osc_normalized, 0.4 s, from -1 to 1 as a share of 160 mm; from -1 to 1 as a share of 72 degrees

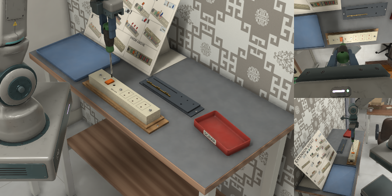R 293 308 245, 0 0 -100, 66 -75 0, 31. Base. Camera 434 -976 951, -1 80 -60, 100 1 -1

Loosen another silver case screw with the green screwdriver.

[0.079, -0.091, 0.001, -0.001, 0.001, -0.678, 0.61, 0.000, 0.000, 0.000]
